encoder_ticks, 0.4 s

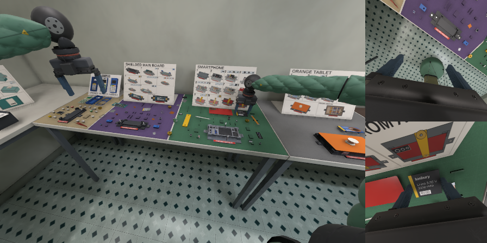R joints 111 66 -121 96 -83 78 -133, 769 -542 20, 0 0 -100, -34 -94 0, 71. L joints 111 57 -89 114 -73 102 -122, 670 283 279, 0 0 -100, 0 -100 0, 110. Torso joints 536. Base. Camera 147 -16 486, 78 -14 -62, -17 -98 0
3312,2804,674,3139,1103,2932,531,71,3308,2701,1031,3339,1222,3206,660,110,536,0,0,2048

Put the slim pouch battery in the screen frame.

3316,2804,678,3138,1106,2939,529,67,3308,2701,1031,3340,1222,3206,660,110,536,0,0,2048
